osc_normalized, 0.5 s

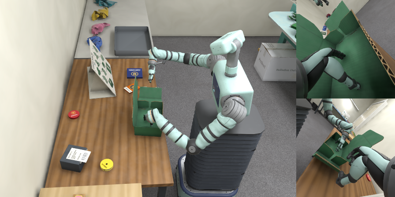R 483 -258 150, 5 23 -97, 21 95 23, 29, tips 13 11 91, 13 68 92, 6 37 62. L 497 24 13, 2 -2 -100, -34 94 -2, 81, tips 13 11 102, 18 -90 104, 3 -90 105. Base. Camera 563 1271 1292, -3 -76 -65, -100 1 4

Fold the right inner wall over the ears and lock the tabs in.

[-0.039, -0.342, -0.018, 0.049, -0.014, 0.127, 0.28, 0.000, 0.000, 0.000, 0.000, 0.000, 0.000, 0.000, 0.000, 0.000, 0.001, -0.002, -0.001, 0.000, 0.000, 0.000, -1.00, 0.000, 0.000, 0.000, 0.000, 0.000, 0.000, 0.000, 0.000, 0.000, 0.000, 0.000, 0.000]
